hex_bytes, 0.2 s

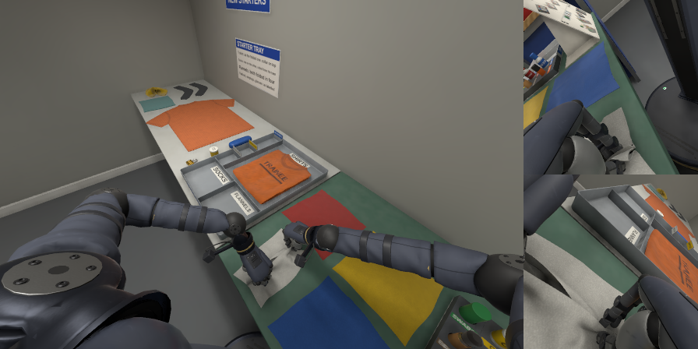R 107 680 326, -1 100 2, -67 -2 75, 7, tips 15 31 124, 21 48 125, 4 57 125, -13 48 122, -28 49 109. L -20 679 203, 2 100 -2, -66 2 75, 4, tips 15 -29 124, 21 -46 124, 3 -49 126, -13 -47 121, -28 -49 109. Base. Head 24 44. Camera 695, 0 69 72, 100 0 0

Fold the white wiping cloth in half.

8028067F18118047FDE5C7F87C681380E84F8167FE83480E7F98438167E883D80D80180E7F78288017F5F7E7FF8328138067B08148007AA8177F97B281A7E47CB814800800800800800
